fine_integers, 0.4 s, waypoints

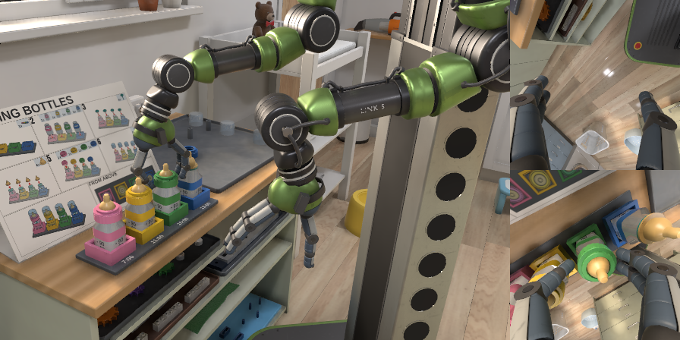R 435 -104 112, -17 -9 -98, -88 -44 19, 60, tips 0 -39 145, 12 38 147, -12 38 147. L 258 219 119, 30 0 -95, -95 0 -30, 126, tips 0 75 145, 12 -74 147, -12 -74 147. Base. Camera 429 911 592, -18 -89 -41, -98 17 5
43514,-10433,11211,25337,-15562,-1549,5975,0,-3871,14500,1152,3815,14673,-1152,3813,14694,25790,21942,11901,-20531,20599,-3222,12610,0,7517,14543,1151,-7406,14654,-1151,-7406,14654,0,0,0

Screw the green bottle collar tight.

43387,-10466,11222,27932,-9648,-992,6053,0,-3867,14501,1151,3864,14675,-1151,3825,14696,25802,21938,11894,-20529,20598,-3215,12610,0,7519,14542,1152,-7410,14652,-1151,-7410,14652,-11,2,0
